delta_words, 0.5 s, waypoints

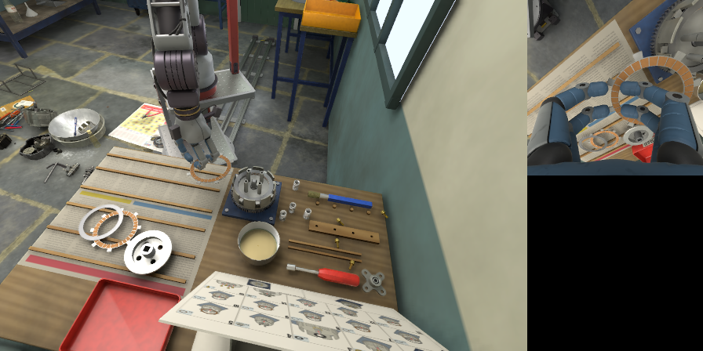R -148 519 472, 5 100 -8, 72 -9 -69, 14, tips 19 -16 130, 18 14 130, -18 15 131, -18 -16 131. Camera 626, 4 77 64, 100 -5 0

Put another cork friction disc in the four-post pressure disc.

R right 101 up 8 near 9 tipnear 2 cw 8 tipright 2 close 14t500502499i500496499m500495498r500506497
